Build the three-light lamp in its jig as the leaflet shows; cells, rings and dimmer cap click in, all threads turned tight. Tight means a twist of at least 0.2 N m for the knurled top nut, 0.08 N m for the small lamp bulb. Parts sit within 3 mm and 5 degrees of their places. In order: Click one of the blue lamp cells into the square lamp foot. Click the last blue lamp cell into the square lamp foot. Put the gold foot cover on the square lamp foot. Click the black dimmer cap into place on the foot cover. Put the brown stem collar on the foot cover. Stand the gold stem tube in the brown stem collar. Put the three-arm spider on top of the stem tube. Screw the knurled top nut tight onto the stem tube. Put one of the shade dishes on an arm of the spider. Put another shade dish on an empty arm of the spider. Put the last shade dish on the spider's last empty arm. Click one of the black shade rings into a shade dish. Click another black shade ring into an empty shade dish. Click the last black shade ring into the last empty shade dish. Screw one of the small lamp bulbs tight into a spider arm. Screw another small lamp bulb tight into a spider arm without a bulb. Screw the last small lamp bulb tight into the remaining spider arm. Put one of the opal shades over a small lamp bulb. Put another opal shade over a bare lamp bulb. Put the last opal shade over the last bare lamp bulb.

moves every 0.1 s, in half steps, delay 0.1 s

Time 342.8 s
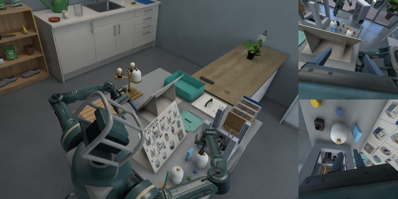C539 R609754456509590542402500522032e591690361 L494723481568558455445500417099e389703476

R521520507504498498500
R512512503
hold
hold
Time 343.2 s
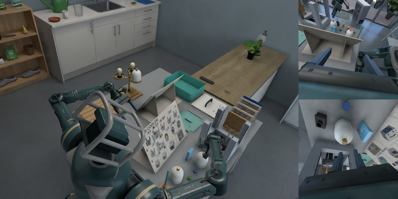C539 R615760457509589545402500519032e591695363 L494723481568558455445500417099e389703476

hold
R500500500
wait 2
R504512500
R508526499
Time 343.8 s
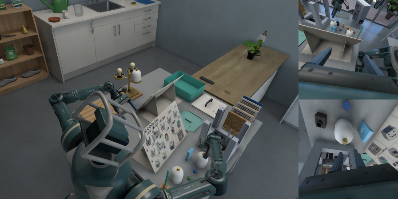C539 R615760458509589545402500520032e591695363 L494723481568558455445500417099e389703476

R508540499500498502500
R506544499
R502540498e499514506
R500528500
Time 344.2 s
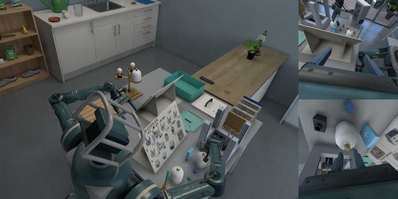C539 R617769457508589544402499519032e591701364 L494723481568558455445500417099e389703476

R502516500
R500510500
hold
R500502500
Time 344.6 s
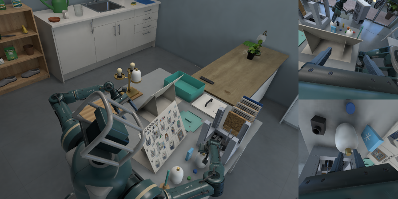C539 R617772457508589545402500519032e591702365 L494723481568558455445500417099e389703476

hold
hold
R498500500500500500468 L500500500500500500460
L500500500500500500460
L500500500500500500460
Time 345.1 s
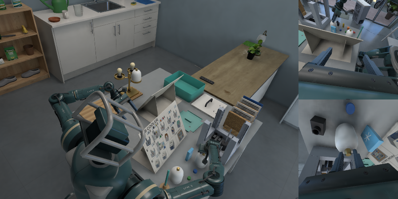C539 R617772457508589545402500519025e591702365 L494723481568558455445500417091e389703476

L500500500500500500460
L500500500500500500460
L500500500500500500463
hold
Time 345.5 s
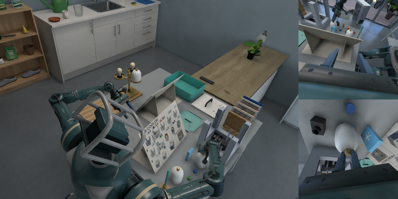C539 R617772457508589545402500519018e591702365 L494723481568558455445500417055e389703476

hold
hold
hold
R500498500 L502500498
R500488500 L518496486508504499500
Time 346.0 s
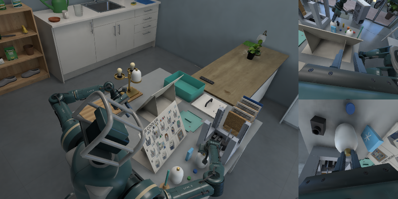C539 R617772457508589545402500519018e591702365 L494723481568558455445500417032e389703476

R502472500 L540494472516508500500
R502452500 L559492459526512499500
R502434498 L573490448534518498500
R504418486 L579488443540524499500
